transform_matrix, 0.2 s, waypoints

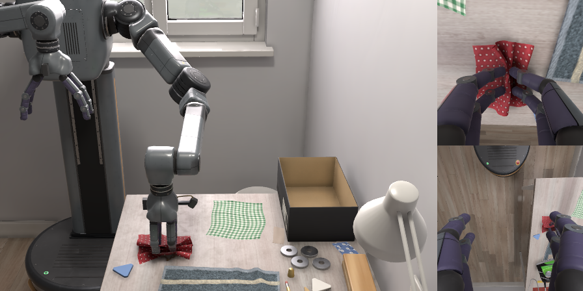R 528 74 1098, 0 0 -100, 0 100 0, 151, tips 22 -87 176, 22 87 176, -22 87 176, -22 -87 176. L 713 378 768, -1 0 -100, 100 0 -1, 5, tips 22 7 176, 22 -17 176, -22 -18 176, -22 13 175. Camera 1992 522 1687, -90 0 -43, 1 100 -1
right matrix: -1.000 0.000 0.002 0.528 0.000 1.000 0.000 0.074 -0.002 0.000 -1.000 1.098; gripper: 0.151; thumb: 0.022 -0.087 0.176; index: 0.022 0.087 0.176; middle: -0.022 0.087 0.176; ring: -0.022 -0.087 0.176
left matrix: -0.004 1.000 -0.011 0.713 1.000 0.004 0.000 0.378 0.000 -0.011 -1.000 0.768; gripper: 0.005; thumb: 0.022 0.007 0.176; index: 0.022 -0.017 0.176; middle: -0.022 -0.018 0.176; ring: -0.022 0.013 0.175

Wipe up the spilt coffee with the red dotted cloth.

right matrix: -1.000 0.000 0.000 0.529 0.000 1.000 0.000 0.074 0.000 0.000 -1.000 1.098
left matrix: -0.002 1.000 -0.001 0.743 1.000 0.002 0.003 0.381 0.003 -0.001 -1.000 0.763; gripper: 0.000; thumb: 0.022 0.003 0.175; index: 0.022 -0.016 0.176; middle: -0.022 -0.014 0.176; ring: -0.022 0.010 0.176
